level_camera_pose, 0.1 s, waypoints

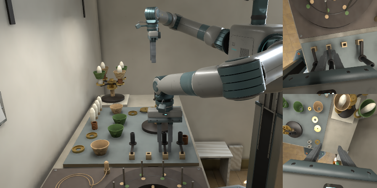R 60 271 1457, 0 100 0, -5 0 100, 70. L 77 520 871, 0 100 -6, -100 0 4, 25. Base. Camera 564, -1 31 95, 100 3 0
R515568614500600500495500600070 L519630468500600494400500504025 B500500500

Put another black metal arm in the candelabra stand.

R515568614500600499495501600070 L519630468500600494400500503000
